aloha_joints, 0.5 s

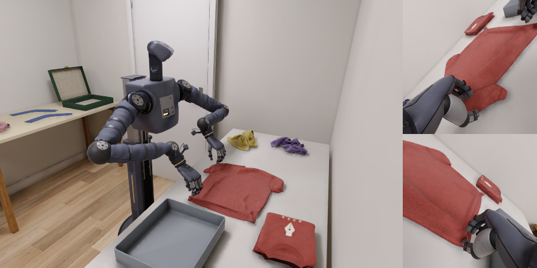R joints 41 68 -73 133 21 -67 75, 420 -237 51, 1 1 -100, 100 1 1, 21, tips 16 31 123, 21 66 125, 4 68 125, -13 68 121, -28 70 109. L joints 49 45 -87 136 14 -84 77, 378 92 55, 3 -1 -100, -97 24 -3, 34, tips 15 -22 125, 21 -71 125, 4 -72 125, -12 -72 122, -27 -74 109. Torso joints 707. Base. Camera 939 -1148 742, -43 82 -36, 88 47 2
[0.856, 0.779, -1.515, 2.381, 0.241, -1.462, 1.352, 0.36, 0.015, -0.022, 0.125, 0.021, -0.071, 0.125, 0.004, -0.072, 0.125, -0.012, -0.072, 0.122, -0.027, -0.074, 0.109, 0.720, 1.180, -1.276, 2.317, 0.363, -1.174, 1.306, 0.22, 0.016, 0.031, 0.123, 0.021, 0.066, 0.125, 0.004, 0.068, 0.125, -0.013, 0.068, 0.121, -0.028, 0.070, 0.109, 0.707, 0.000, 0.000, 0.000]

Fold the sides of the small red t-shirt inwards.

[0.801, 0.693, -1.591, 2.323, 0.094, -1.446, 1.370, 0.35, 0.015, -0.022, 0.125, 0.021, -0.072, 0.126, 0.004, -0.072, 0.125, -0.012, -0.072, 0.122, -0.027, -0.074, 0.109, 0.682, 1.170, -1.333, 2.298, 0.241, -1.142, 1.367, 0.27, 0.015, 0.026, 0.124, 0.021, 0.067, 0.125, 0.004, 0.067, 0.125, -0.013, 0.068, 0.121, -0.028, 0.070, 0.109, 0.707, 0.000, 0.000, 0.000]
